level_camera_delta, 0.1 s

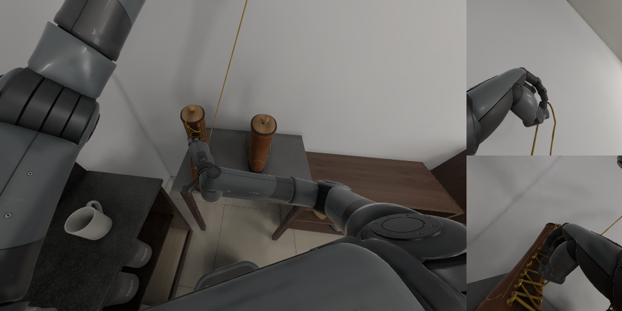R -155 474 445, -24 56 79, -23 -83 51, 0, tips 17 35 108, 25 58 109, 6 44 75, -13 40 67. L 81 -93 551, 96 19 22, -3 83 -56, 0, tips 16 -38 109, 24 -49 108, 6 -44 65, -13 -42 58. Base. Camera 630, 0 76 65, 100 0 0

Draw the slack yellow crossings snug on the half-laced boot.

R500499500500500500501t500500500i500500500m500500499r500500500 L501497499500500500500t502493497i500503498m500500500r500500500 B500500500
